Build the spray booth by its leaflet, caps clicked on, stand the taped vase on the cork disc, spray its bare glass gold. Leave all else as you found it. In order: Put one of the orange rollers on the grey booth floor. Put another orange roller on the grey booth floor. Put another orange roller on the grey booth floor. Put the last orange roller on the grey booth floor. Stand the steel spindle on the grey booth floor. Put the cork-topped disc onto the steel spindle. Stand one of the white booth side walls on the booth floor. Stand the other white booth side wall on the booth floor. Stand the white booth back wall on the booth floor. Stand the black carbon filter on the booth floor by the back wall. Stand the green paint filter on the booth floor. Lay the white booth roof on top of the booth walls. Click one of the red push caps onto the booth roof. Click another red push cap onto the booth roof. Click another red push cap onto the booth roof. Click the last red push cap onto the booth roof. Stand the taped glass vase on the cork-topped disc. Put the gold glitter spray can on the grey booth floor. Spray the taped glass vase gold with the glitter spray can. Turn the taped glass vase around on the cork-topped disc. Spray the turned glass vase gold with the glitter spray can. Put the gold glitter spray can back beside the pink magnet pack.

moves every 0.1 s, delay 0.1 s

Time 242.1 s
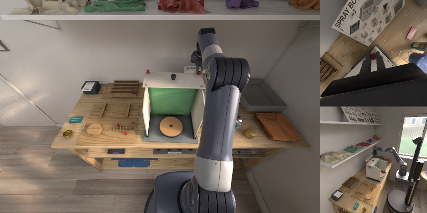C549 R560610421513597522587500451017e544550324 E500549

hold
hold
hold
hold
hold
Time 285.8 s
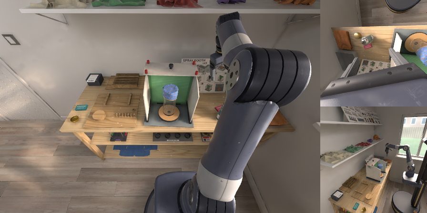C548 R579592384528596505407528476090e545533299 E500549

R522533505505516504500
R522532505505516504500
R521530505505516504500
R521531505505516504500
R520530505505516503500
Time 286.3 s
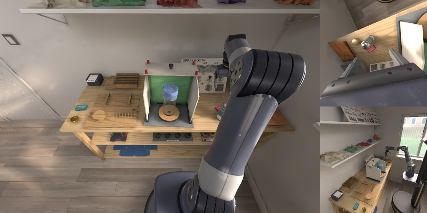C548 R591610387522597506403521509090e552538305 E500549

R520529505505516503500
R520529506505516504500
R520529505505517504500
R520529505505517503500
R519528504504516503500
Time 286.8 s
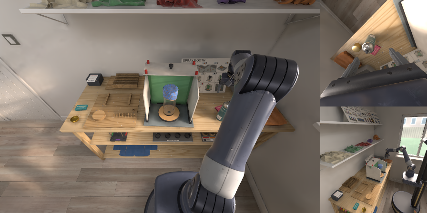C549 R602628391517598508409512541090e560544312 E500549

R519528504504516504500
R519527503504515504500
R517525502504514503500
R513520501503511502500
R509514500502508501500
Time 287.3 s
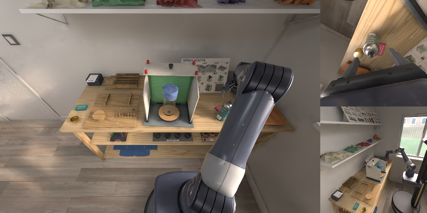C549 R613644393513599511426502568090e569553319 E500549

R504506500
R501501500501501500500
R500499499
hold
hold
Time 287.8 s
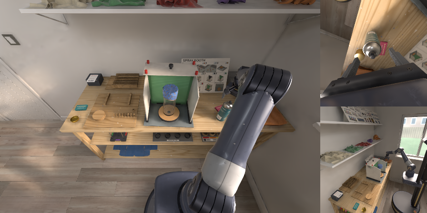C549 R615647394513598512430500572090e570554320 E500549

hold
R499499499
R498498499
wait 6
R502508498500502500500
R504517498500504500500
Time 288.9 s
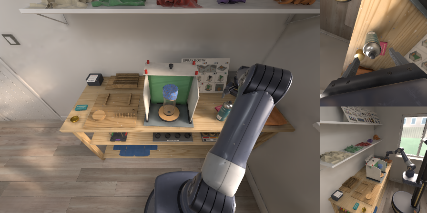C549 R615647394513598512430500572090e570554320 E500549

R505524499500505500500
R504527500500504500500
R504528501
R504526501
R503520501
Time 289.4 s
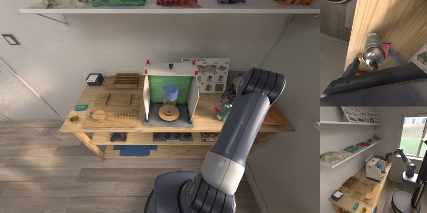C549 R617660394513599511435500576090e573560324 E500549

R502514501
R501506500
hold
hold
R499499499500500500460
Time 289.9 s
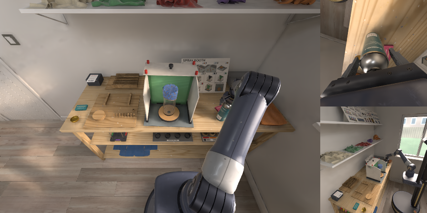C549 R618667395513598511435500576090e575564326 E500549

R499499499500500500460
R500499499500500500460
R500499499500500500460
R500499499500500500460
R499499499500500500490
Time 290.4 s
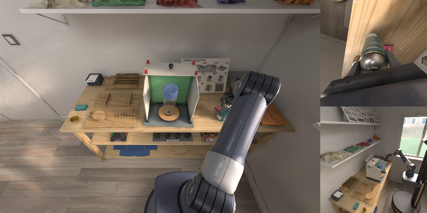C549 R618667395513599511435500576065e575564326 E500549

R500499499500500500490
R500499499500500500490
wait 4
R500490499
R497480497
R484476490501499500500
R469481481
R460488474501499501500
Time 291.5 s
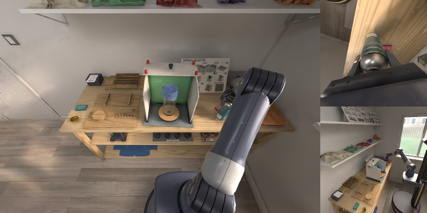C549 R611659390513598512434500575065e569555321 E500549

R457495471500499501500
R455498469500498501500
R453498471
R452497473499498500500
R452496475499498500500
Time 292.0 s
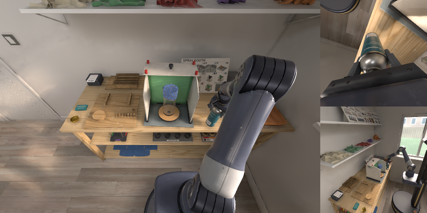C548 R586658375512598512432499573065e557542311 E500549

R454495477500498500500
R455495479499497500500
R457496484499497500500
R460497490500497500500
R459497499500498500500
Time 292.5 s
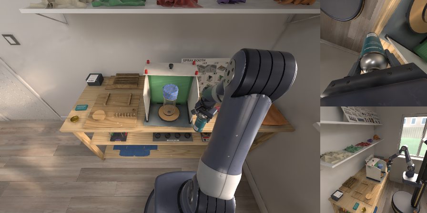C548 R562657366512598513428500570065e545536304 E500549

R458498507500498500500
R461499514500498500500
R468500517500498500500
R477500515
R484500511
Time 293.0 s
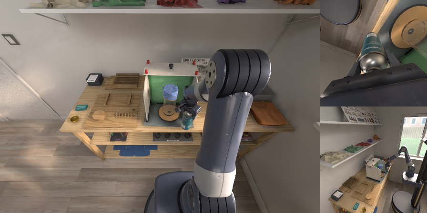C549 R543657372512598513426501567065e538537307 E500549

R493499505
hold
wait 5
R501498499
hold
hold
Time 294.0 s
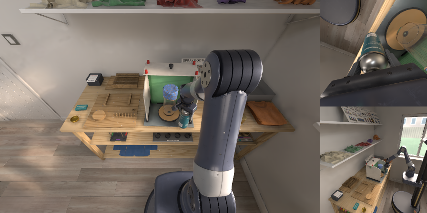C549 R541657374512598513426500567065e536538309 E500549

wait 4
R501503504500503500500
R502507510500506501500
R502509511500507501500
R502508509500506500500
R501508504
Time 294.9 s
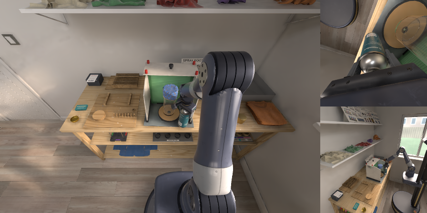C549 R541662379513599511433500574065e536542314 E500549

R500508501501501500510
R500505499501501500506
R500501498500500500500
hold
hold
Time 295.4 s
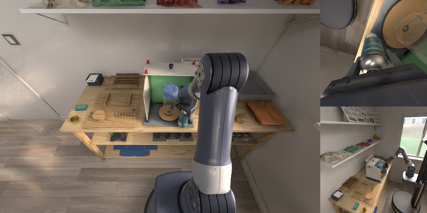C548 R541664379513598512434500575071e536543316 E500549

R501503499
R501506499
R501507499
R500507499
R500507499499500500460
R500506499499500500460
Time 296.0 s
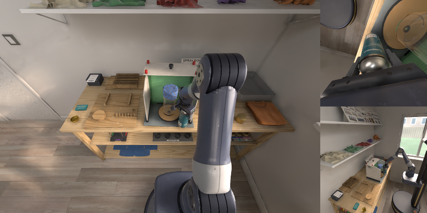C548 R541666380513598512434499575070e536544318 E500549

R501505499500500500460
R501505499500500500490
R501505499500500500490
R501505499500500500490
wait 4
R501491498
R502476496499499500500
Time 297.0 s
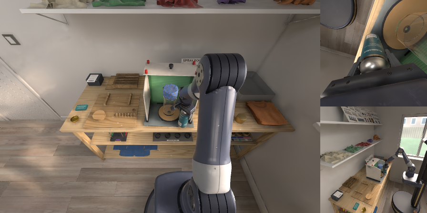C548 R541666379513598512434500575065e536544318 E500549

R508464485496495499500
R514461471493490498500
R517462463490487498500
R519464459489486498500
R520465458489485498500
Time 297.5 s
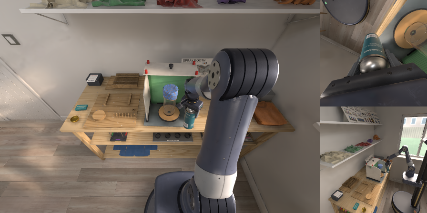C549 R547648366514599502423510563065e538535303 E500549

R521466459489485498500
R522467464490485498500
R524470471491484498500
R527474480493483498500
R530477489495482499500
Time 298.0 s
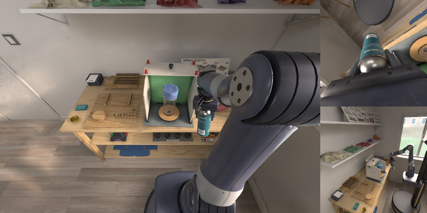C548 R561630347520597489408523531065e540528283 E500549

R533480498497482499500
R533483505499482500500
R532486509500482500500
R530488510500484500500
R525490509500487500500
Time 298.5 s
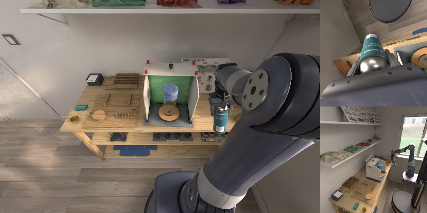C548 R579621349523597494403523498065e543527280 E500549

R518496506500491499500
R508515503499495498500
R501532501498498497500
R499533500498500497500
R499526499498501497500
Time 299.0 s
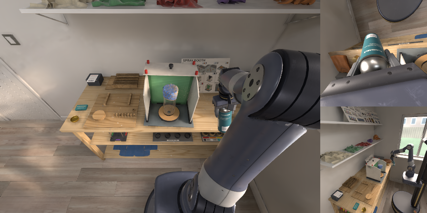C548 R583630351527596495404526489065e545529285 E500549

R499520499498500498500
R499520499498500498500
R499522500498500498500
R499523500498500498500
R499523500498500498500
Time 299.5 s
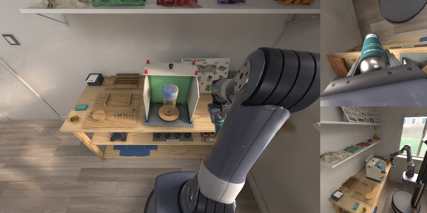C548 R583643352530595491405529488065e547532294 E500549

R499524499498500497500
R498524499
R498524500498500498500
R499523500498500498500
R499524500498500498500
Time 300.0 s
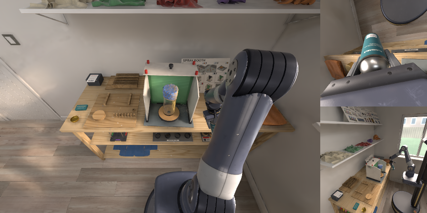C549 R582659352535593488407533487065e549539308 E500549

R499523499498500497500
R498522499
R496520497499500499500
R494518494499500499500
R494510493
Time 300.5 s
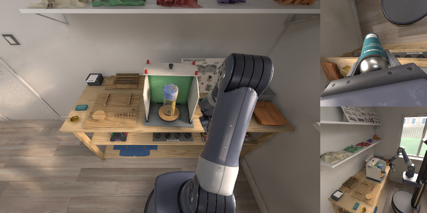C549 R581672351538592486408536486065e549545317 E500549

R494500492
R495489492
R496481492
R498476495501500501500
R500474497501500502500
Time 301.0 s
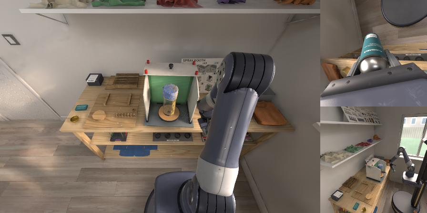C549 R578667348538592486408536486065e548542314 E500549

R501474498501500502500
R501474498502500502500
R501473499502500502500
R501473499501500502500
R502473499501500502500
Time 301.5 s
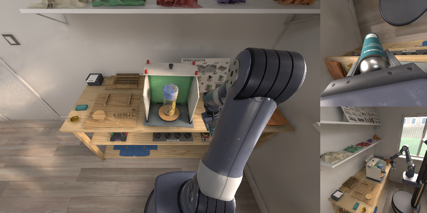C548 R578652347533594489406531487065e546534299 E500549

R502473499502500501500
R501473499502500501500
R501473499502500502500
R501474499502500502500
R501477499501500502500
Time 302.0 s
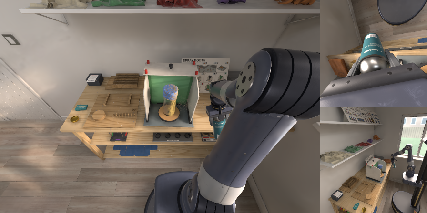C548 R579639347529595492405528488065e545530289 E500549

R501477499501500502500
R501475500502500502500
R501466500502500502500
R501461499503500502500
R501475499502500501500
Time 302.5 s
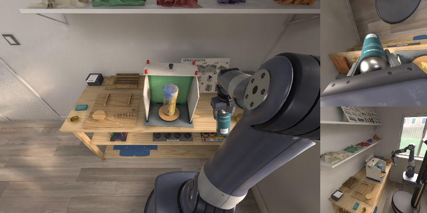C548 R579621346524597497404524489065e542527277 E500549

R500491499
hold
R500499500500500500500
R498499498500501500500
R483501487500508500500
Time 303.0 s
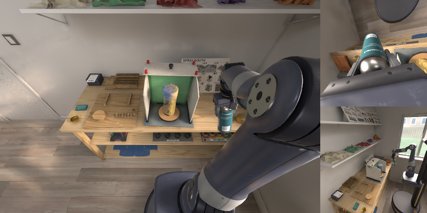C548 R579620346524597497403524490065e542526276 E500549

R466503476500514500500
R458503473499516500500
R457503475499517500500
R458503478500517500500
R456503480500518500500
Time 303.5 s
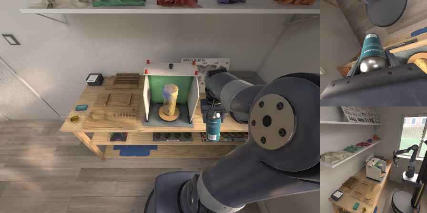C548 R558622334522597490405524519065e538525266 E500549

R456502481499518500500
R456501483499517500500
R456501485500517500500
R455501487500518500500
R455500489500518501500
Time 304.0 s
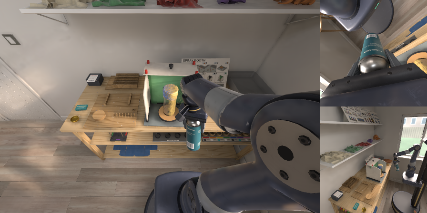C548 R533624325518597483416524549065e538525263 E500549

R455500491499517501500
R454499493499517501500
R457502495499516500500
R473518497498510500500
R491535500497504501500
